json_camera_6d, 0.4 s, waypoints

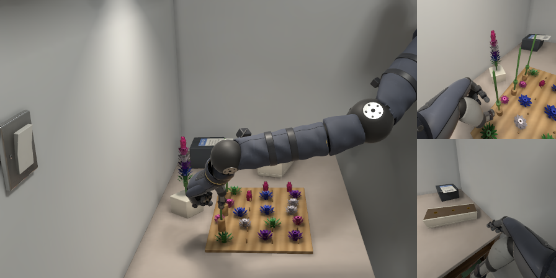R 466 -15 1786, -41 91 5, -49 -27 83, 96, tips 15 -12 123, 21 106 124, 4 106 125, -13 107 122, -28 104 102. L 15 158 1340, 28 74 61, 83 13 -54, 8, tips 15 -30 124, 16 -63 125, 6 -43 74, -10 -40 66, -21 -39 59. Camera 652, -5 -95 -30
{"right": {"position": [0.466, -0.015, 1.786], "rotation": [-0.770, -0.313, -0.556, -0.489, -0.270, 0.830], "gripper": 0.096, "thumb": [0.015, -0.012, 0.123], "index": [0.021, 0.106, 0.124], "middle": [0.004, 0.106, 0.125], "ring": [-0.013, 0.107, 0.122], "little": [-0.028, 0.104, 0.102]}, "left": {"position": [0.015, 0.158, 1.340], "rotation": [0.483, -0.657, 0.579, 0.830, 0.134, -0.541], "gripper": 0.008, "thumb": [0.015, -0.030, 0.124], "index": [0.016, -0.063, 0.125], "middle": [0.006, -0.043, 0.074], "ring": [-0.010, -0.040, 0.066], "little": [-0.021, -0.039, 0.059]}}

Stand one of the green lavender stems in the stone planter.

{"right": {"position": [0.466, -0.015, 1.786], "rotation": [-0.771, -0.313, -0.554, -0.487, -0.270, 0.830], "gripper": 0.096, "thumb": [0.015, -0.012, 0.123], "index": [0.021, 0.106, 0.124], "middle": [0.004, 0.106, 0.125], "ring": [-0.013, 0.107, 0.122], "little": [-0.028, 0.104, 0.102]}, "left": {"position": [0.018, 0.160, 1.345], "rotation": [0.484, -0.652, 0.584, 0.830, 0.131, -0.542], "gripper": 0.012, "thumb": [0.015, -0.027, 0.125], "index": [0.016, -0.066, 0.125], "middle": [0.006, -0.043, 0.075], "ring": [-0.010, -0.040, 0.067], "little": [-0.021, -0.038, 0.059]}}
